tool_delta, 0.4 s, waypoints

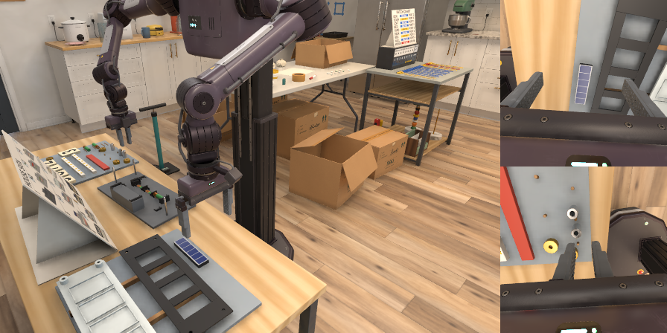R -518 540 1287, 0 100 0, 69 0 72, 22. L -102 462 637, 0 100 0, -71 0 -71, 110. Base. Camera 618, -1 46 89, 100 1 0

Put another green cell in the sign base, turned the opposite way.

R644471505500500502500 L500500500 B500500500
